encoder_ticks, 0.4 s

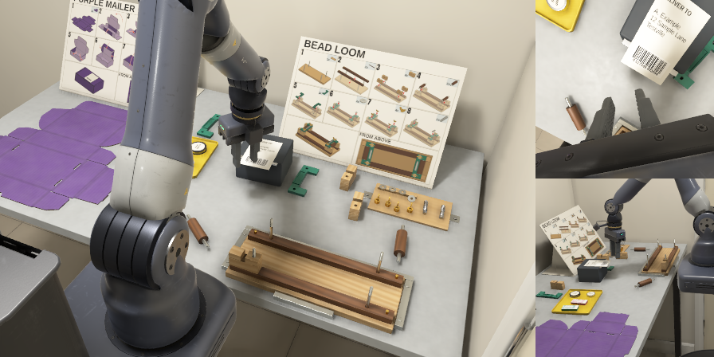R joints -2 33 99 5 45 -53, 476 29 124, 5 7 -100, 78 -62 0, 32. Torso joints 539. Base. Camera -317 -341 789, 72 28 -64, 38 -92 2
2027,2426,3173,2109,2560,1441,32,539,0,0,2048

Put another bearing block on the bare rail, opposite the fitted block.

1953,2562,2932,2085,2621,1799,32,539,0,0,2048
